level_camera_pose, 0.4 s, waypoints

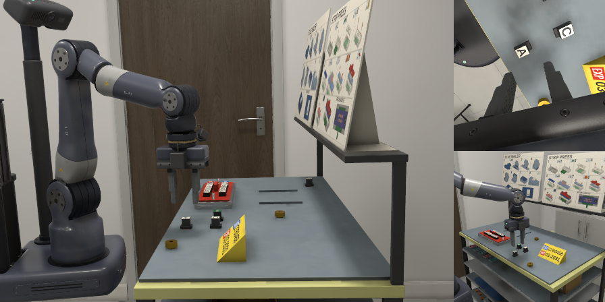R -105 254 1000, 0 100 1, 98 0 -20, 40. Base. Camera 342, -1 15 99, 100 4 0
R474564500500600501598500480040 B500500500

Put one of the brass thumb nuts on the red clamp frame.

R468572475500600500597500475040
